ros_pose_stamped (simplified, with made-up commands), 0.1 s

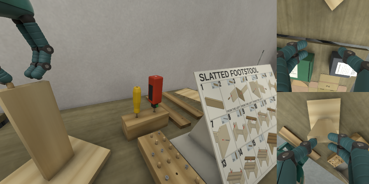R 377 213 1036, -4 1 -100, 94 -33 -4, 21, tips 0 -20 146, 12 18 146, -12 17 147. L 305 435 1021, 7 0 -100, -89 -46 -6, 61, tips 0 40 145, 12 -39 147, -12 -39 147. Base. Head 0 22. Camera 200 0 1069, 93 0 -37, 0 -100 0
right_pose: {position: {x: 0.3769, y: 0.2131, z: 1.0363}, orientation: {x: -0.815, y: -0.579, z: 0.013, w: 0.016}}
right_gripper: {position: 0.0208}
right_thumb: {thumb_x: 0.0000, thumb_y: -0.0203, thumb_z: 0.1465}
right_index: {index_x: 0.0115, index_y: 0.0177, index_z: 0.1463}
right_middle: {middle_x: -0.0115, middle_y: 0.0174, middle_z: 0.1466}
left_pose: {position: {x: 0.3050, y: 0.4355, z: 1.0207}, orientation: {x: -0.853, y: 0.520, z: -0.031, w: 0.019}}
left_gripper: {position: 0.0613}
left_thumb: {thumb_x: 0.0000, thumb_y: 0.0395, thumb_z: 0.1455}
left_index: {index_x: 0.0115, index_y: -0.0388, index_z: 0.1468}
left_middle: {middle_x: -0.0115, middle_y: -0.0389, middle_z: 0.1468}
base: {forward: 0.0000, left: 0.0000, turn_left: 0.000}
head: {pan: 0.002, tilt: 0.385}

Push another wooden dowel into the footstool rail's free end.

right_pose: {position: {x: 0.3769, y: 0.2135, z: 1.0353}, orientation: {x: -0.815, y: -0.580, z: 0.011, w: 0.009}}
right_gripper: {position: 0.0334}
right_thumb: {thumb_x: 0.0000, thumb_y: -0.0323, thumb_z: 0.1499}
right_index: {index_x: 0.0115, index_y: 0.0178, index_z: 0.1462}
right_middle: {middle_x: -0.0115, middle_y: 0.0177, middle_z: 0.1461}
left_pose: {position: {x: 0.3054, y: 0.4359, z: 1.0210}, orientation: {x: -0.853, y: 0.520, z: -0.031, w: 0.019}}
left_gripper: {position: 0.0620}
left_thumb: {thumb_x: 0.0000, thumb_y: 0.0394, thumb_z: 0.1450}
left_index: {index_x: 0.0115, index_y: -0.0393, index_z: 0.1470}
left_middle: {middle_x: -0.0115, middle_y: -0.0393, middle_z: 0.1471}
